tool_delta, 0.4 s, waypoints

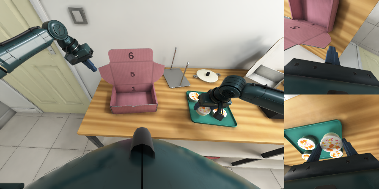R 310 459 312, 4 97 25, -100 2 8, 66. L -252 338 477, 33 93 17, -94 35 -7, 0. Base. Head 0 49. Camera 535, 0 75 66, 100 0 0

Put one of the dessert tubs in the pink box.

R447569474498500493497 B500500500
